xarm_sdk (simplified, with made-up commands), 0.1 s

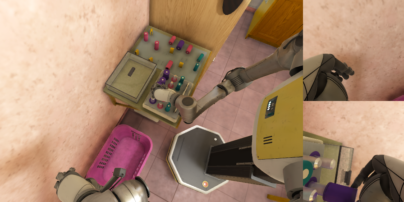R 511 -160 151, 36 -77 -52, 92 40 4, 18, tips 15 26 134, 17 73 135, 7 48 68, -11 47 60. L 579 345 380, 0 0 -100, -100 0 0, 104, tips 9 10 133, 25 -112 135, 6 -113 135, -11 -113 131. Base. Camera 426 245 950, 10 -36 -93, -93 -35 3
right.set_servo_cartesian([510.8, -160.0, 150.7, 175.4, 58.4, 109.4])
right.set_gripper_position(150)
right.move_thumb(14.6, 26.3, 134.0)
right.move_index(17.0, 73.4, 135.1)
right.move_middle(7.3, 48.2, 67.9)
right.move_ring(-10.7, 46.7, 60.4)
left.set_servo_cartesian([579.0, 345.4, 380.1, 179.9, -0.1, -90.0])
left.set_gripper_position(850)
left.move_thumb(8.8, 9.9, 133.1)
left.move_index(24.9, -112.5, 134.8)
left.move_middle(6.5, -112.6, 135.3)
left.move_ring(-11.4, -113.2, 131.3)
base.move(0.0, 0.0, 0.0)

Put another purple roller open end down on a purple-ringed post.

right.set_servo_cartesian([510.4, -159.3, 136.4, 175.4, 58.5, 109.6])
right.set_gripper_position(23)
right.move_thumb(15.5, 41.7, 130.0)
right.move_index(18.7, 58.9, 131.4)
right.move_middle(7.3, 47.5, 68.4)
right.move_ring(-10.7, 46.1, 60.5)
left.set_servo_cartesian([579.4, 345.7, 379.8, 179.9, 0.0, -90.0])
base.move(0.1, 0.1, 0.0)
